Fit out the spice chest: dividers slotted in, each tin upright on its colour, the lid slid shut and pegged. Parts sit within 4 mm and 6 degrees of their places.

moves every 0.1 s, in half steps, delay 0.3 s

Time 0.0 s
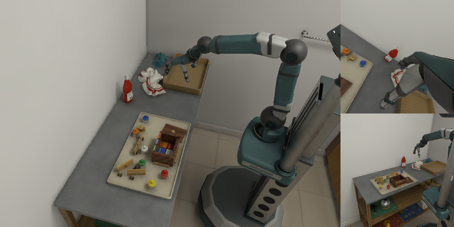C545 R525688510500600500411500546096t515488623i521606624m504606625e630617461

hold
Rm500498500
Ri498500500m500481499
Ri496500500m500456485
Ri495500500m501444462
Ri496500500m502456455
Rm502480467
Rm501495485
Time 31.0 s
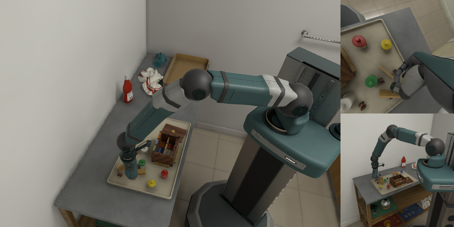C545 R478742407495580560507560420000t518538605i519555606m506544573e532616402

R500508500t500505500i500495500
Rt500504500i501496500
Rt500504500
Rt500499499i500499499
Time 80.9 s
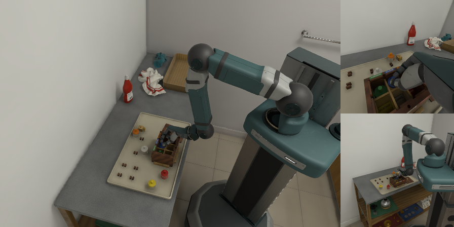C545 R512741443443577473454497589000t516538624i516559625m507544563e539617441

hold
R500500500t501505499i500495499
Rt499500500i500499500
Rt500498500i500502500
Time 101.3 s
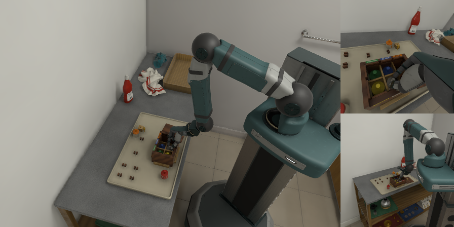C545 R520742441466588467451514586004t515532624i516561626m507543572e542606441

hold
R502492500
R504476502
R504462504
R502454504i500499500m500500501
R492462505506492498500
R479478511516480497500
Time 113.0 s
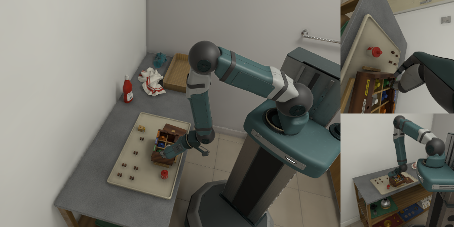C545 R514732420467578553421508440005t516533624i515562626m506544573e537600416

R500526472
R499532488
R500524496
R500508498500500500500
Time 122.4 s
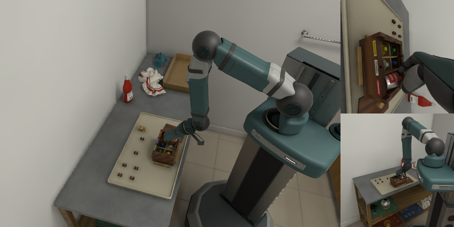C545 R520739450492584553405509472000t497546616i516559625m506545563e542602437

Rt519474508
Rt520473508
R500500502500500500500t521472508
Rt520471508i500499499
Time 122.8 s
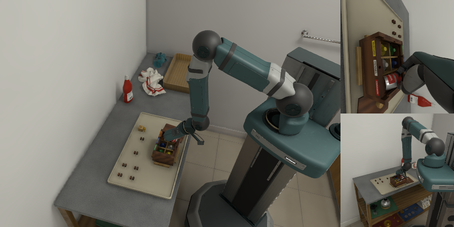C545 R520738450492584554405510471000t498543617i516557625m506545563e542602437

Rt516472506i500500499
hold
Rt511474505i500501500
Rt510474505
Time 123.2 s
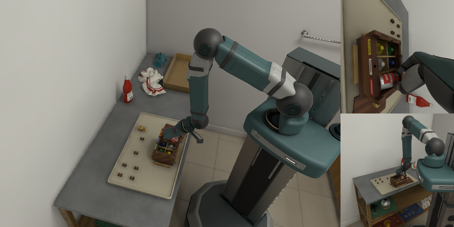C545 R518737451492584554405510471000t507538621i516556625m506545563e542600437

Rt509474505i500501501
R502500502500500500500t508473505
Rt508473505
R504504500t504475504
Rt501479503
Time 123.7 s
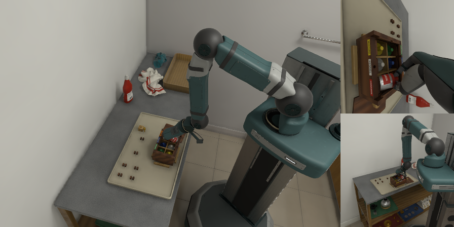C545 R518737451492584554405510471000t507536621i516557625m506545563e542600437

Rt499480503
Rt497481502
R502500502500500500500t496482502
Rt494483501
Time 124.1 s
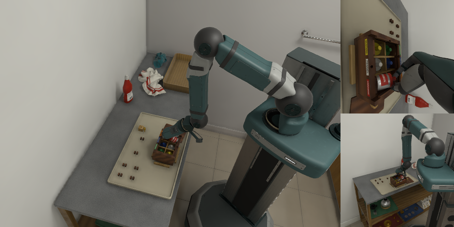C545 R517736451492583555405510470006t511530623i516558625m506545563e543599437

Rt493484501
Rt491486500
Rt489486500i499501500
R512514497498502500500t488486499i499502500
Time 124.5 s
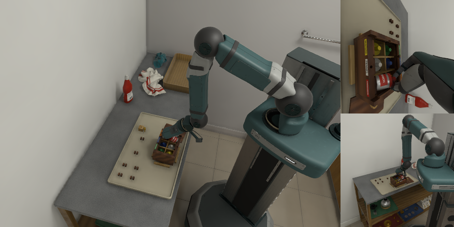C545 R517735451492583555405510470007t511530624i516558625m506545563e543598436

R527536488496504498500t488487499
R531538488t491486499i500501500
R521528493496502498500
hold
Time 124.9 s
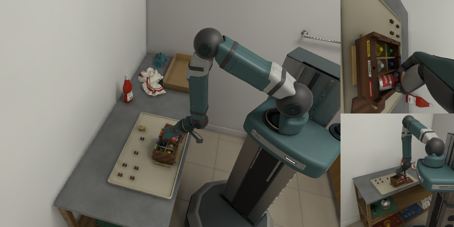C545 R518737450492584554405509471004t502533622i516559625m506545563e543599437

R510518497t508477506
Rt510475507i500497499
Rt513474508i501496499
Rt515473509
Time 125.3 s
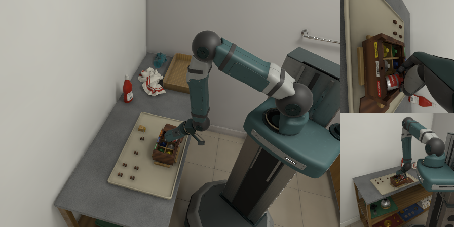C545 R521739450493584554405510471000t492540616i515562626m506545563e542602437

Rt517472509i501496499
hold
Rt519470508i500495498
Rt520470508
Rt521469508i500495498
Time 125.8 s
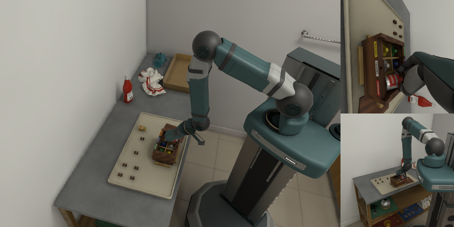C545 R520739450493584554405510471000t494539617i516561626m506545563e542602437

R502500502500500500500t521468509
Rt521468508
Rt517469506i500500501
Rt514473504i500502501
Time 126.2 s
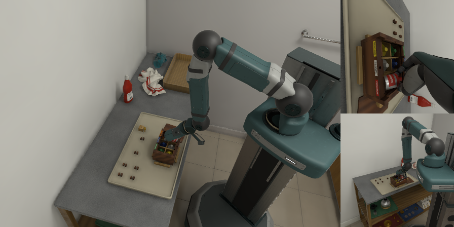C545 R520738450493584554405511471000t497539618i516559624m506545563e542602437

hold
R509514493i500501500
Rt513475503
R502500502500500500500t513476503
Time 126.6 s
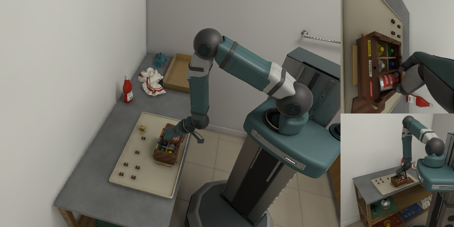C545 R519737451492583555405511470005t504532622i516558625m506545563e543600437

Rt513478503
hold
Rt506482502
R502500500500500500500t505483502
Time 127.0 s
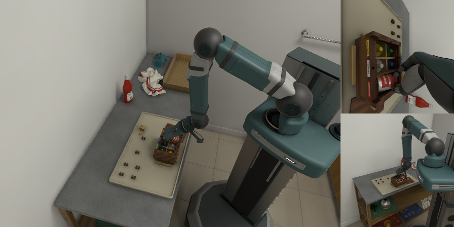C545 R518736452492583556405511469009t508528623i516559625m506545563e543599437

Rt504485502
Rt501487502
Rt499489501
Rt497491501
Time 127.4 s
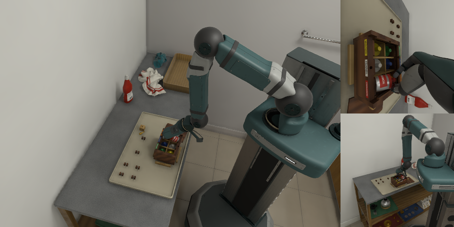C545 R518735452492583556406511469011t511526624i516559625m506545563e543599437

R510514495498502500500t502487502i499505501m500498503
R523532486494506500500t506487502m500499503
R527538482492506499500t511485503m500500506
R523532488494504498500t517483504m500500504
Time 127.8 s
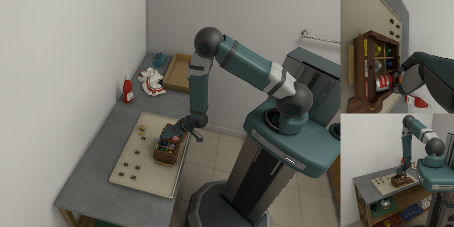C545 R518736452492583556405511469010t509527624i516559625m506545563e543599437

R519526491t525480505i500501500m500498505
Rt529479505m500498504
Rt532477505m500500505
Rt533476505
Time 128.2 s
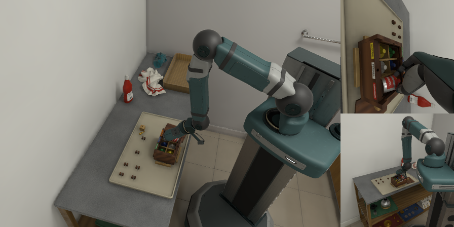C545 R520738450493584554405511471006t497533621i515564626m506544569e542601437

R513522491t534476505m500501502
R511520491t534475504
R509514493t531475504
R507510492t532475503
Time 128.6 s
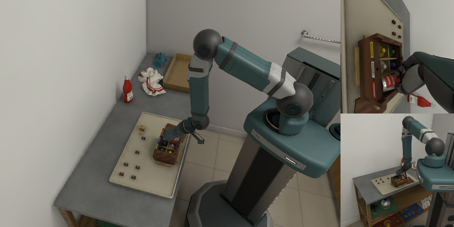C545 R520738451493584554405511471006t499533621i515564626m506543574e542601437

R506510494496504502500t533475502
R506510494t531477501
R508508497t530479501
R506506498496504502500t527481500
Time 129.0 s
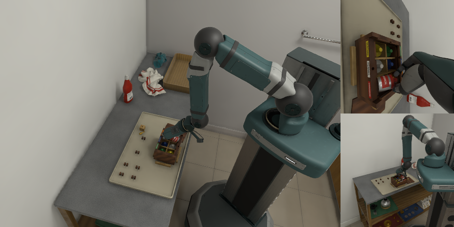C545 R519736451493584554405511471011t507528623i515564626m506543574e543599437

R504502502t525483499i499503500
R504500504498504500500t523484499i499505500
R504498504t521486500
R506492504t504500500i499501500
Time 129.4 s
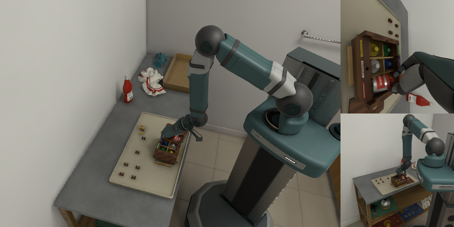C545 R518735452494584553405511472014t515523625i516560625m506543574e543597437

R506486502498504502500t498509499i500497500m500500498
R504482502t496515497i501492498m500500497
R502482502i501493498m500500497
R500488502t497501501i499508502m500500502
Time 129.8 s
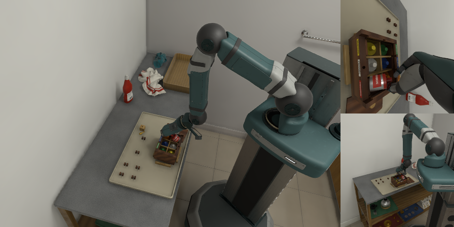C545 R517733453495585553404511473015t521522625i516560624m506543574e544596437

Rt498496502m500500502
R500498500
Rm500500501
hold
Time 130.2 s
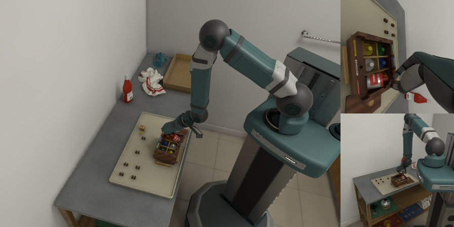C545 R518730453494585553404510474003t516533624i516558624m506543572e546592437

R500500500500498496500
R500500498501494490500
R498500496502486478500
R500500494501476462500
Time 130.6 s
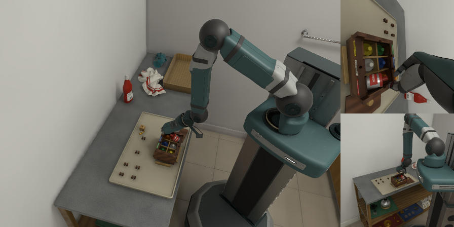C545 R518730453495585553404510474010t515529625i515564626m507543574e546592437

R501498490500466450500
R503496488498456440500
R503496488494452439500
R503496490492456445500
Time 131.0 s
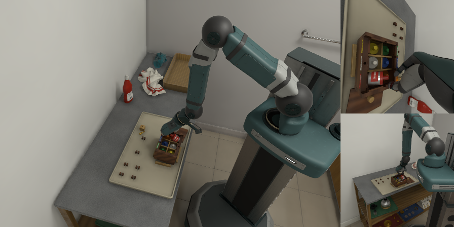C545 R518730452505584554412529462010t515529625i515565626m507543574e547589435

R503498492491466459500
R502500494494478473500
R502500496495488486500
hold
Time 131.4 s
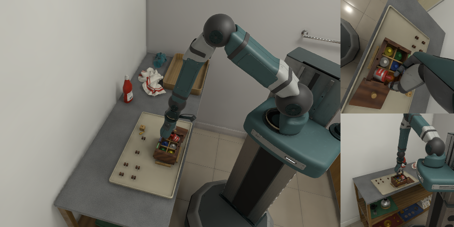C545 R519729450520581555447556437010t515529625i515565626m507543574e548586432

hold
R500502500500500500500
hold
R500504502
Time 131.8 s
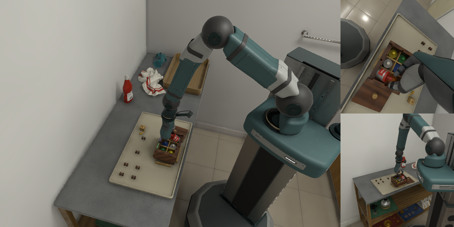C545 R520729449524580555458559431010t515529625i515565626m507543574e547587432

R500510502
R500516504
R502520506500502500500
R504518506
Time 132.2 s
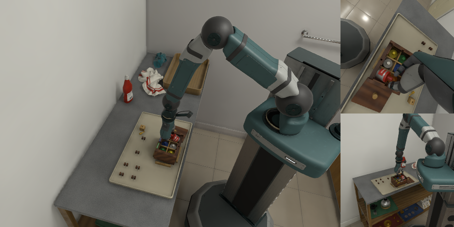C545 R520730450524580555458559431010t515529625i515565626m507543574e547588432

R504514504500502500500
R502508504
hold
hold
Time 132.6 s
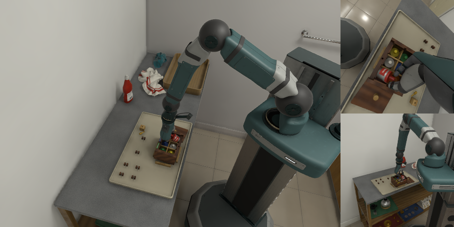C545 R520733451524580554457559432010t515529625i515565626m507543574e545591433

hold
Rt500507500i500494500
hold
Rt500507500i500494500
Rt500506500i501494500
Rt500502499i500498499
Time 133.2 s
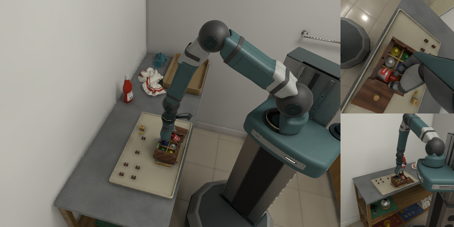C545 R521734451525580554457559432009t515530625i515564626m507543574e545592434

Rt500506498i501494498m500500499
Rt501510496i502490496m500500497
Rt501513495i502487495
R500498498t501512496m500500497
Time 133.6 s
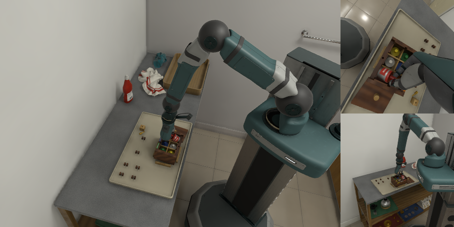C545 R520734451525580554457559432000t515536625i516559626m507543574e545592434

Rm500500497
Ri502488496m500500497
Rm500500497
hold
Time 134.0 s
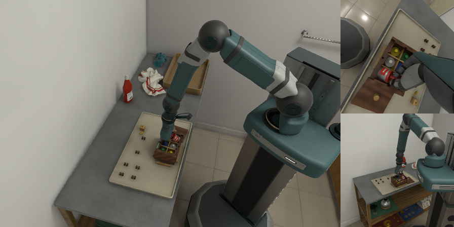C545 R520734451525580554457559432000t515537624i516558625m507544571e545592434

Rm500500497
R500498500
R502494500
R502484498m500500497
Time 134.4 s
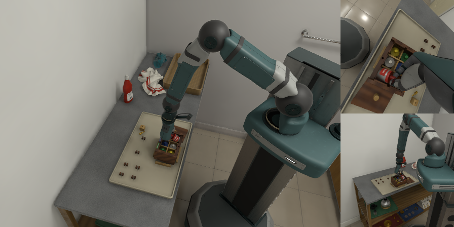C545 R520734451525580554457559432000t515537624i516558625m507544568e545591433

R502476496502500502500
R506472496505500510500
R510474495508500525500m500501498
R517480493515502541500
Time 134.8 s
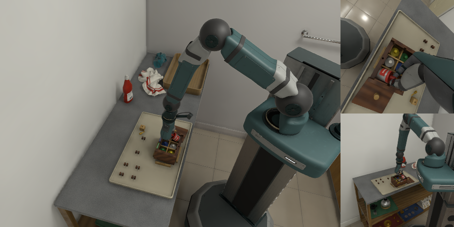C545 R521732451524580554457559432000t515537624i516558625m507544565e546590433

R523486492522502560500
R527490492525502570500
R527492492527502572500
R525492494525502570500
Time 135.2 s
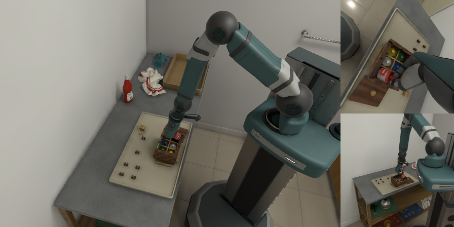C545 R522727450507579561443553437000t515537624i516558625m507545562e549583432

R525494494523502566500
R520496495522502558500
R516498495517500543500
R510500497510500527500
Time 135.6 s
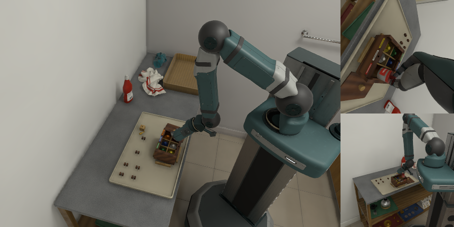C545 R526724449472561574421529446000t515537624i516558625m507545562e545592433

R504502498505500512500
hold
hold
R498504502498502502500
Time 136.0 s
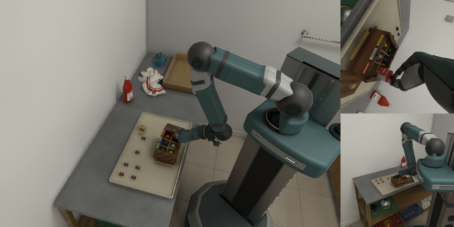C545 R529723448458545579415511448000t515537624i516558625m507545562e538612436

R498508502498502504500
R498514502498502504500
R496518502498502502500
R496524504
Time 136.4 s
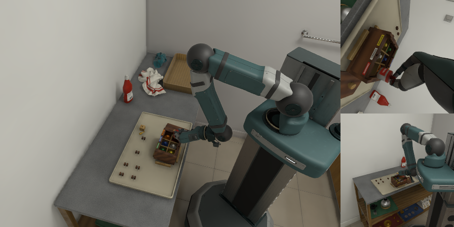C545 R528724448458544579415510449000t515537624i516558625m507545562e538614436

R498530504
R498536504
R498538504
R498532502
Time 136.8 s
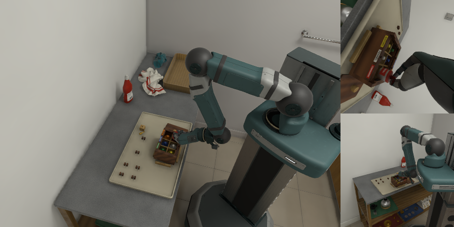C545 R528728449458545579414508450000t515537624i516558625m507545562e537618437

R498526502498500500500
R498520502
R498516502500500500500
R498510502500500500500
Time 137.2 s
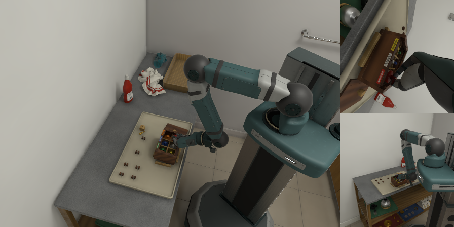C545 R527735449458544579414508450000t515537624i516558625m507545562e537625438

R500506500
R500504500
hold
hold
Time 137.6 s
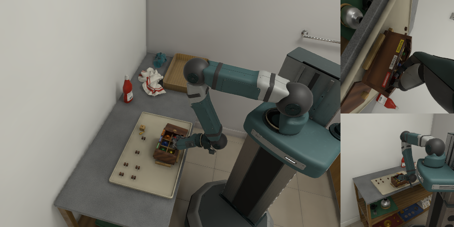C545 R527739450459545579414508450000t515537624i516558625m507545562e537629438

R500498500
hold
hold
Rt501506498i501494498
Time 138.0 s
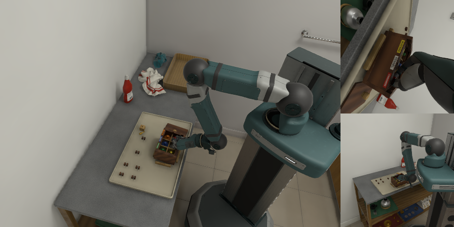C545 R527739450459545579414508450000t515537624i516558625m507545562e537629438

Rt501500500i500499500
Rt500498500i500502500
Rt500497500i500503500
hold
hold
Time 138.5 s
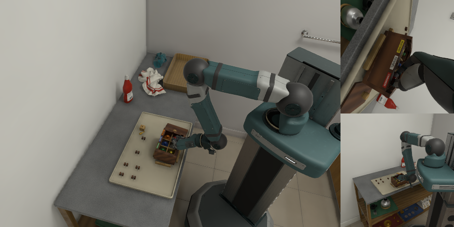C545 R527739450459545579414508450000t515536624i516558626m507545562e537629438

Rt500498500m500499505
Rm500499504
Rt500499500m500499508
Rm500500504
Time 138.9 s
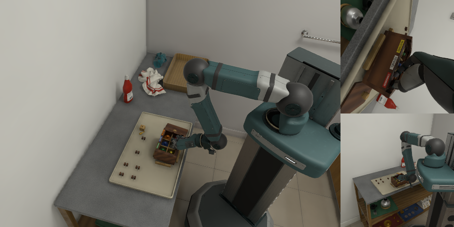C545 R527739450459545579414508450004t515533624i516561626m507545562e537629438

hold
Rm499500502
hold
Rm500500502
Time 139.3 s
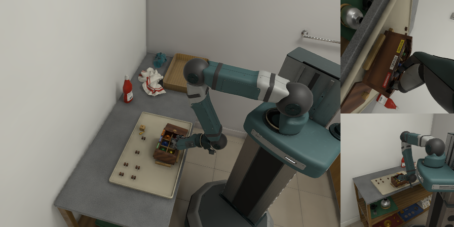C545 R527739450459545579414508450005t515532624i516561626m507544569e537629438

Rm500500502
R500498500m500500502
R500494498
R500484494
R501474490500498500500
R503470490m500500501
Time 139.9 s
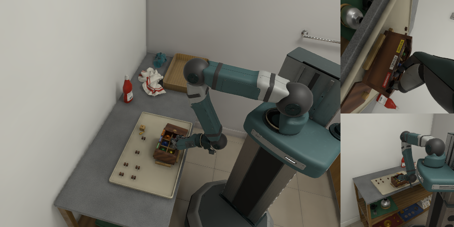C545 R527739450459545579414508450005t515532624i516561626m506543573e537629438

R503472492500498500500
R500480496m500500501
hold
hold
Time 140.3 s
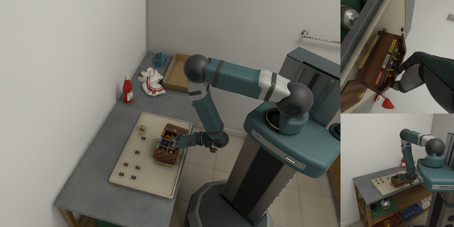C545 R527733448457545578414508449005t515532624i516561626m506543573e537624437

hold
R500492500
R500484500498502500500
R496482504488506499500
R489486511476514498500
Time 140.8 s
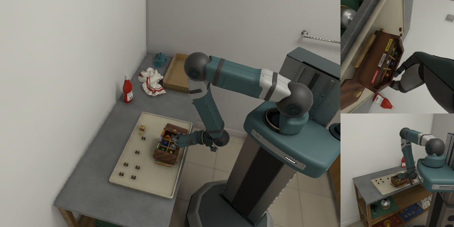C545 R527732448457545578415508449005t515532624i516561626m506543574e537622436

R482488521458526497500
R478488528444538498500
R473488534434546497500
R471490538430554497500
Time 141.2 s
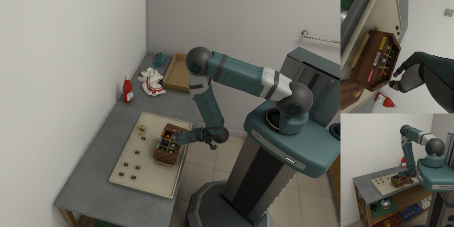C545 R526729449461552576412504452005t515532624i516561626m506543574e538615437

R473492540432560497500
R475494542434562497500
R477496542436566497500
R477498544438570496500
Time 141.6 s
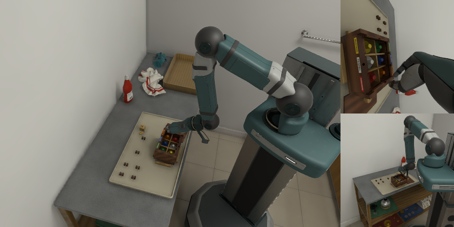C545 R522728455484582554402491484005t515532624i516561626m506543574e545598440

R481500545442572496500
R485502541446572496500
R487504537454566495500
R492510529464556495500
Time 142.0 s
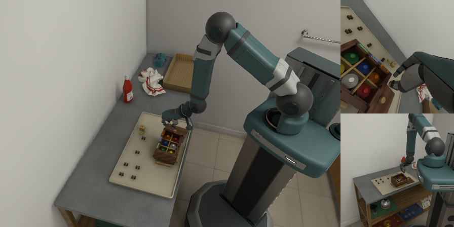C545 R517728462502599514406498534005t515532624i516561626m506543574e552588444

R496530522476540496500
R497552514486524497500
R500558506494510500500
R502550502
